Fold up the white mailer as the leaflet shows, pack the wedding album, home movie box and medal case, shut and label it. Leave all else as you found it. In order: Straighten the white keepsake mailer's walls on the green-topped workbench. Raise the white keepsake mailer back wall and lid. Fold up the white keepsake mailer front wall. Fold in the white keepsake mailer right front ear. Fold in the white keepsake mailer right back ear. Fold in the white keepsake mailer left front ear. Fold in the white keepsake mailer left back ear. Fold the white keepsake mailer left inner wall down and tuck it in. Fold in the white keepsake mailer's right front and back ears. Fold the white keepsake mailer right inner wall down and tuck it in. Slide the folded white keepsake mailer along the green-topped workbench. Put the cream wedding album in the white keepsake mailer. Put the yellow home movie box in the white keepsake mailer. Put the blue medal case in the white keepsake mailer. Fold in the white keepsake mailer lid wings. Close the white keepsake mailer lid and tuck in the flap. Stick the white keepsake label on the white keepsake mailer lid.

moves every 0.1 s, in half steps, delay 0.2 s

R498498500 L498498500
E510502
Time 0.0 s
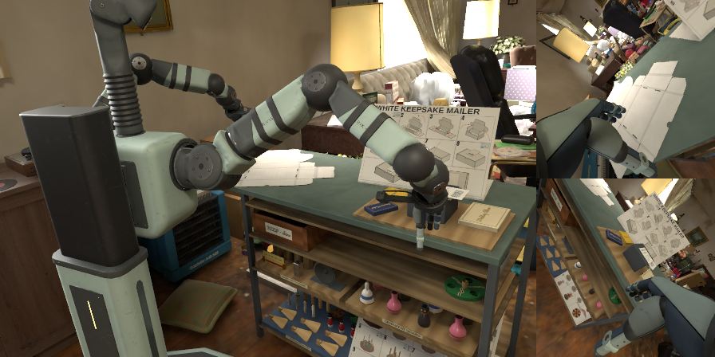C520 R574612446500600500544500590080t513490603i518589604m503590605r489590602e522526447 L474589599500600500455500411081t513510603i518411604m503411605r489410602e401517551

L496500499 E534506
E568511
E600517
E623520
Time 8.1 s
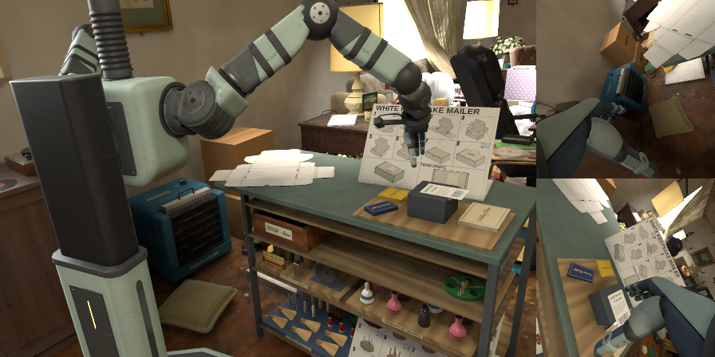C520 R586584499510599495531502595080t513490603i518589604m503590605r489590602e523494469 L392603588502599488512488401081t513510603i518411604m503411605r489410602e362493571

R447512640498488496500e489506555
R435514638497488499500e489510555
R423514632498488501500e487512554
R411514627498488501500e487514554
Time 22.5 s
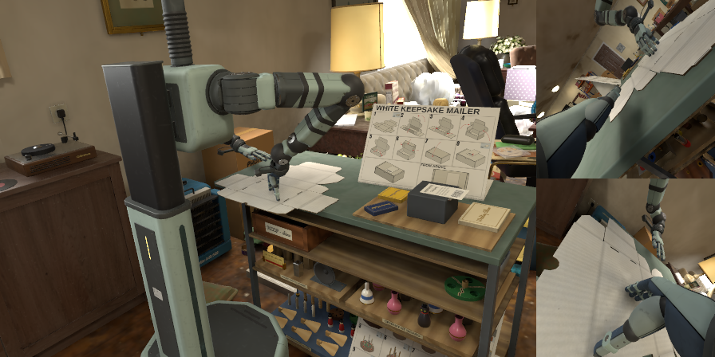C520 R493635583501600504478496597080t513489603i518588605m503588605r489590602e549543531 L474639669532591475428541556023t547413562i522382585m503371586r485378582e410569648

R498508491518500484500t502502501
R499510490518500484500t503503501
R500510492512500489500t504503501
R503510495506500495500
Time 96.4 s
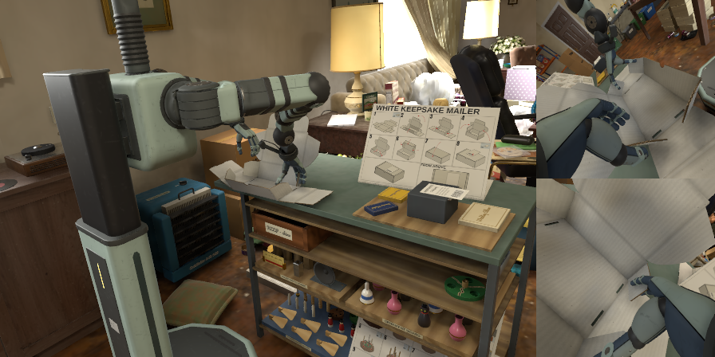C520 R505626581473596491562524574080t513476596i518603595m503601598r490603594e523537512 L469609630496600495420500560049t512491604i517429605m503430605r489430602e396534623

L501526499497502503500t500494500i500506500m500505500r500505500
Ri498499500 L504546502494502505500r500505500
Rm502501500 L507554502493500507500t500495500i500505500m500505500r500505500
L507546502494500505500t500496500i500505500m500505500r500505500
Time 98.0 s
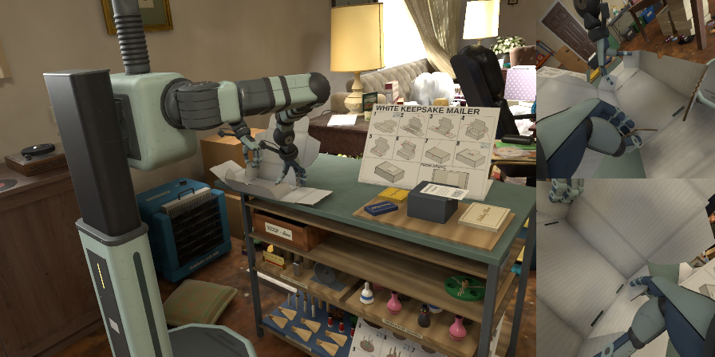C520 R505626581473596491562524574080t513476596i518602596m504603597r490603594e523537512 L472621628491599489421500561013t513474605i517448605m503450605r489451602e406541619

Ri497500499m501500500 Lt500494500i500505500m500505500
Ri498500499m501499500 Lt500500499i500505500r500501500
Lt500500499i500505500m500501499
Lt501489497i500503498m500503498r501502499
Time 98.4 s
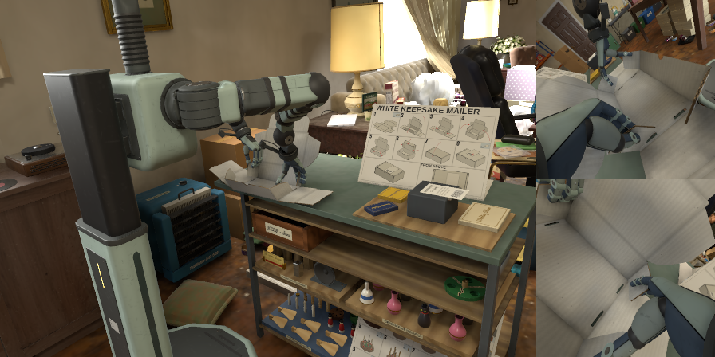C520 R505626581473596491562524574080t513476596i517602596m503603597r490603594e523537512 L473621627491599489421500561002t513470605i517454605m503456606r489456603e406541619

Lt502478492i500508496m501505497r501503499
Ri498501500 Lt503470487i499511494m501508496r501505498
Rm501499501 Li499513493m501510495
Lt503474487r501506497
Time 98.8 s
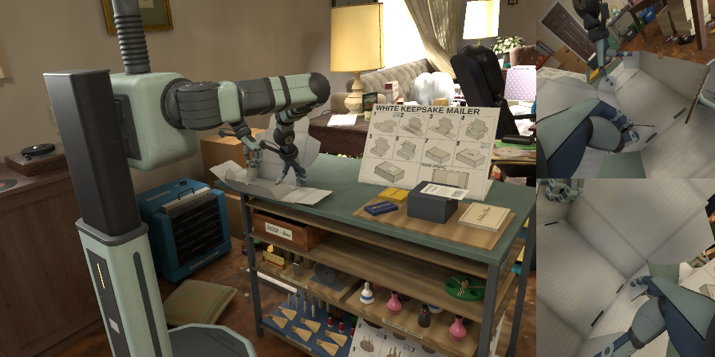C520 R505626581473596491562524574080t513476596i517601596m503603597r490603594e523537512 L473621627491599489421500561000t513467604i518457605m504456606r489455603e406541619

Ri498501499 L499498499i501514493
hold
Lr501505498
Ri498502499 L497498497
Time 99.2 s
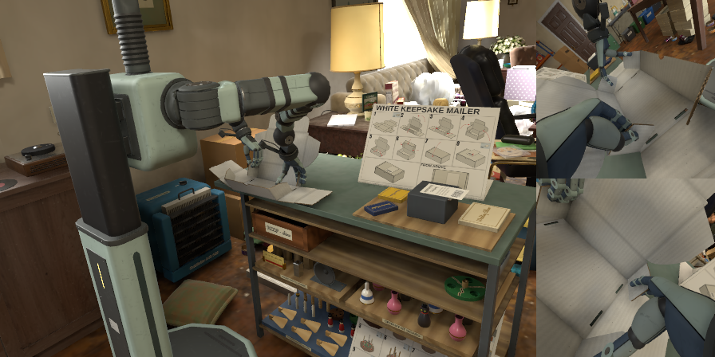C520 R505626581473596491562525574080t513476596i518601597m503603597r490603594e523537512 L473621627491599489421500561000t513466604i516457604m504456606r490456602e406541619

R494498503499506499500 L491504490504500496500e486514505
R490496509496510496500 L487510482509500492500e467516514
R486494515496512493500 L481516479512502492500
R485492513496512493500 L483520481512500492500
R487486509495508491500m501498501 L488516487515500489500r500502499
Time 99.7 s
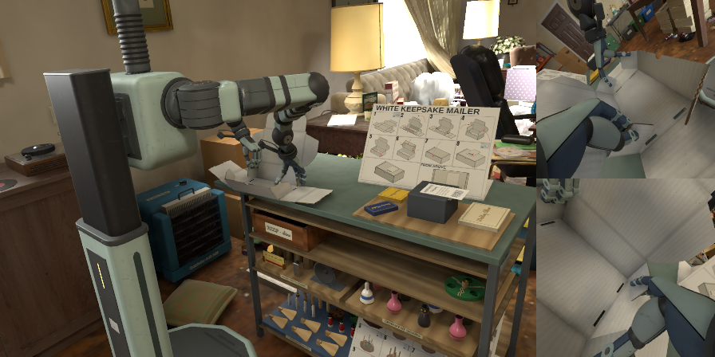C520 R505626582474596491565525572080t513476596i518602596m503603597r490603594e522537515 L472622626494600493421500561000t514466604i517457604m504457605r490458602e402543620

R488482508496502490500 L493510493518500487500
R493474504502500496500m502497501 L496506496512500489500
R499470501511502506500m502496501
R501478499518506517500m503496501e527508452 L500504497t501474487r500500501
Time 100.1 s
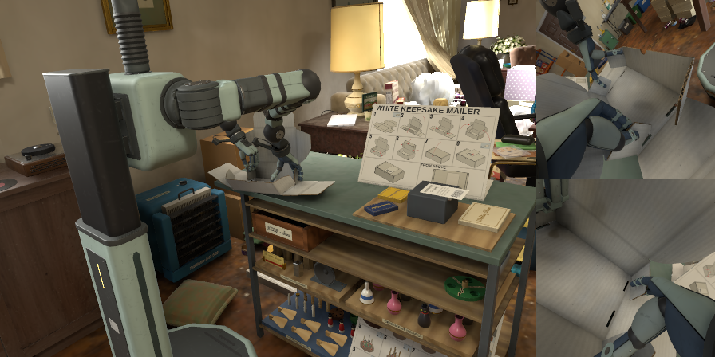C520 R502623584479597489571522567080t513476596i517602596m502604597r490603594e518535521 L470624624503600504421500562000t514466604i517456605m504458605r490459601e392543623

R502490496524506524500 Lm500507496r500501500
R503496495527506527500i498502498m505494502
R502494496530508527500
R499494496530508527500i496503498m507492504
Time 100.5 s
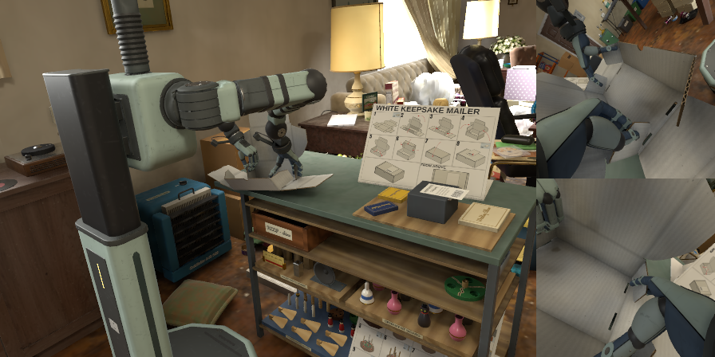C520 R502619585470595500571522567080t513476596i519601597m499606596r489603594e523536513 L470624624505600506421500562000t515467604i517456605m504459604r490460601e391544623

R500494497530508527500i495504497m509490505
R499496499528506528500i494505497m511488506
R499496499528506528500m512485506
R499496499528506528500i493506496m513483507r503497501
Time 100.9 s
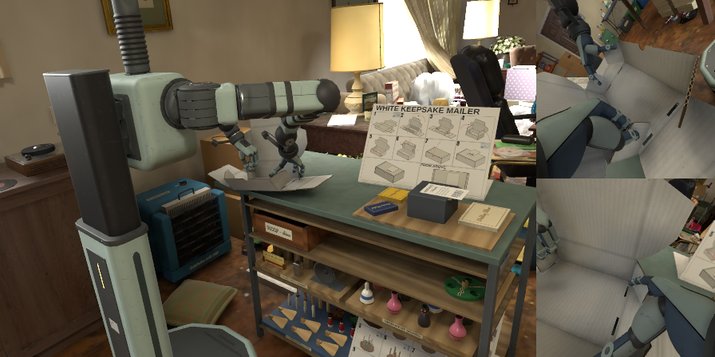C520 R502619584456588519571521567080t513476596i521600598m496609594r487604594e528541499 L470624624505600506421500561000t514467604i517456605m504459604r490461601e391544623

R499496499530506527500i492506495m514481507
R496496498520504520500i492507494m514479507r504495502 Lt499474487m500505498r500501500
R494496500509500510500i491509494m514477508r505494503
Rt500500499i494507496m511484505r505497501
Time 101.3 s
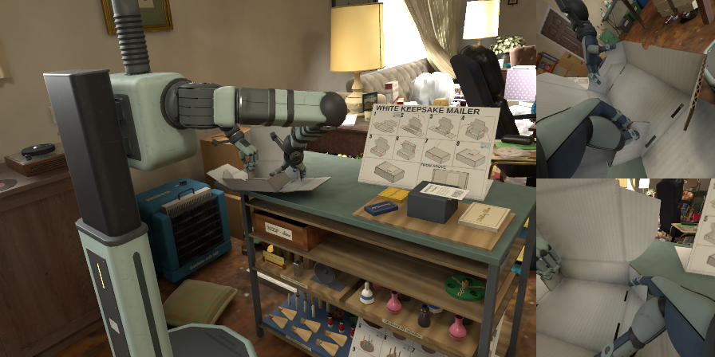C520 R503618584442572539571521567080t513476596i521598599m497611593r486607592e529547487 L470624624505600506421500561000t515467604i517456605m504460604r490461601e391543623

Rt500504501i498501499m504491503r503498501
Rt500508504i499498501m502492503
Rt500509504i500495503r501498501
Rt500506503i500493503 Lt498474487i499516492r500501500
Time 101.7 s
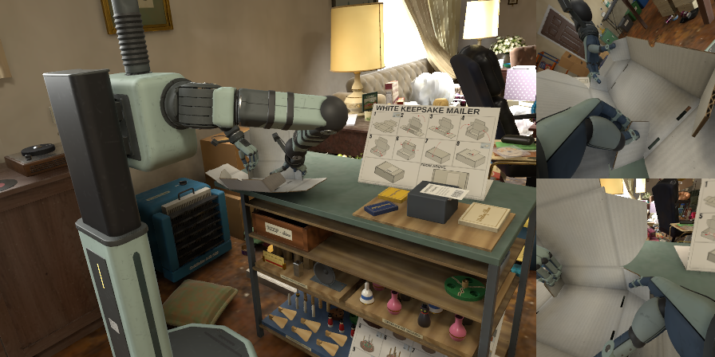C520 R503617584441568543572521567080t513476595i518597599m502610593r488607591e529548485 L470624624505600506421500561000t515467604i517455605m503460604r490461601e391543623

Ri500496502m503493503r501499500
Ri500501500m503494502r501499501
Rm503495502 Lt496474487i497515493m500502499r500501500
Ri500502500
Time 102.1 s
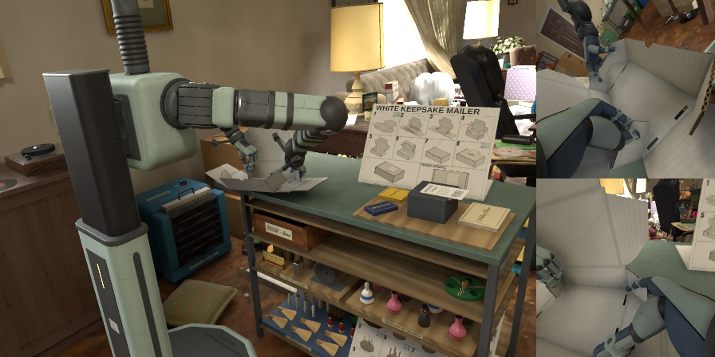C520 R502617585440567543571521567080t513485600i518588603m501609594r489606592e529549486 L470624624505600506421500561000t516467604i519456605m503461604r490462601e391544623

Ri500500501
Rr500499500
hold
hold
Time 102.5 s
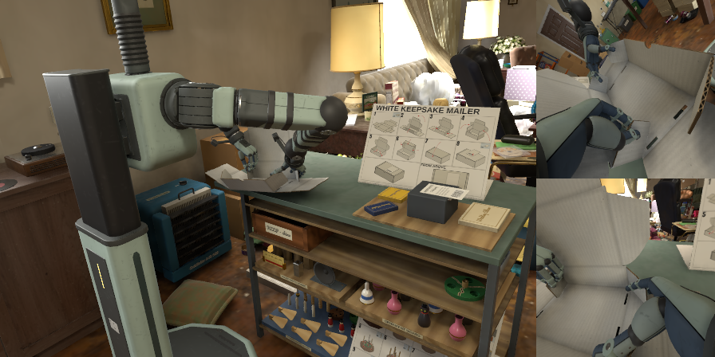C520 R502617585439567542571522567080t513486600i518589604m501609593r490606592e529549486 L470624624505600506421500561000t516467604i520455605m503460604r490463601e391544623

Ri500501500
Ri500497501m500511494r497503500
Rm500512492r496506497 Lt495474486i496515492r500501500
Rm501512492r497506497 Lm501505497r501503499
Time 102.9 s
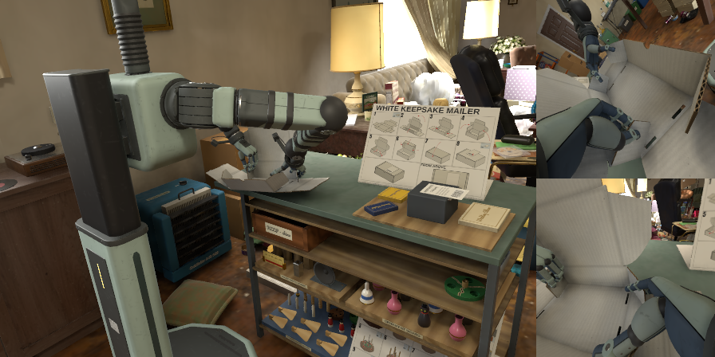C520 R502617585439567542571522567080t513485600i519588604m501607594r490605592e529549486 L470624624505600506421500561000t516467604i520455605m503460604r490463601e391544623

Rm501503499r499506496
Rm502497505r500505497 Lt495474487i496514493r501505498
Rm501496506r500504497
Rm501497505r499504498
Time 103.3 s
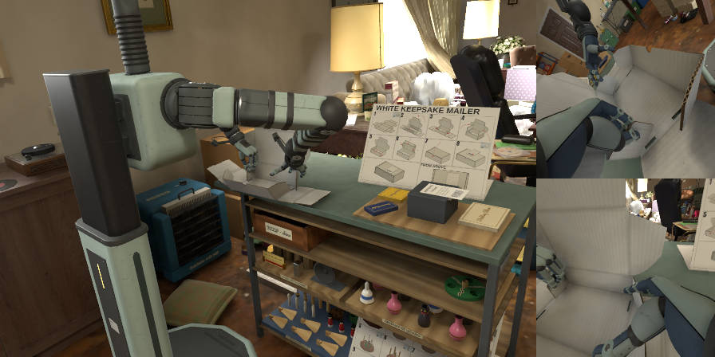C520 R502617585439567542570522568080t513485600i518584606m502620586r486612589e529548486 L470624624505600506421500561000t515467604i521456605m503459605r490462602e391544623

Rm500499502r499503498 Lt497476487i501517491r501504498
Rm500501501r499503498
Rm500502500r500504496
Rm500503499
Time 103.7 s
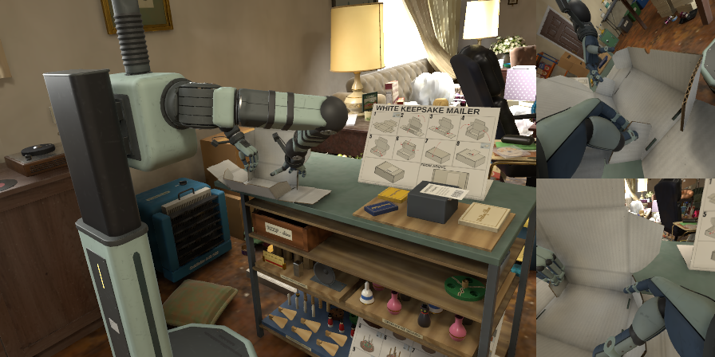C520 R502617585439567542570522568080t513485600i518584606m503616593r485618586e529549486 L470624624505600506421500562000t513466604i515455605m503458605r489462602e391544623

Rm500503498 Li498515492m501505498r502504497
Rm500503498
Rm500503499
hold
Rm500503498
